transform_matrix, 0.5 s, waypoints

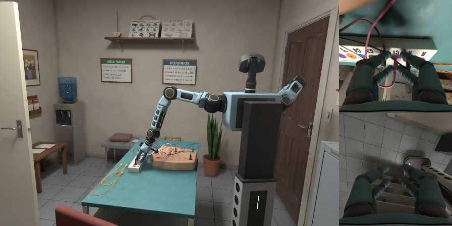R 372 -321 191, -2 -10 -99, -100 0 2, 24, tips 18 -20 131, 19 20 131, -19 20 131, -19 -20 131. L 238 688 68, 17 42 -89, -96 25 -7, 17, tips 18 17 131, 19 -17 131, -19 -11 131, -19 11 130. Base. Camera -1241 673 693, 97 -12 -19, -12 -99 2
right matrix: -0.002 -1.000 -0.017 0.372 -0.995 0.004 -0.099 -0.321 0.099 0.017 -0.995 0.191; gripper: 0.024; thumb: 0.018 -0.020 0.131; index: 0.019 0.020 0.131; middle: -0.019 0.020 0.131; ring: -0.019 -0.020 0.131
left matrix: -0.197 -0.965 0.173 0.238 -0.869 0.254 0.424 0.688 -0.454 -0.067 -0.889 0.068; gripper: 0.017; thumb: 0.018 0.017 0.131; index: 0.019 -0.017 0.131; middle: -0.019 -0.011 0.131; ring: -0.019 0.011 0.130
base: 0.000 0.000 0.000

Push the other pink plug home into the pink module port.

right matrix: -0.002 -1.000 -0.018 0.372 -0.995 0.004 -0.099 -0.320 0.100 0.018 -0.995 0.192; gripper: 0.023
left matrix: -0.196 -0.965 0.174 0.238 -0.871 0.253 0.421 0.688 -0.450 -0.069 -0.890 0.068; thumb: 0.018 0.016 0.131; index: 0.019 -0.017 0.132; middle: -0.019 0.003 0.125; ring: -0.019 -0.002 0.125
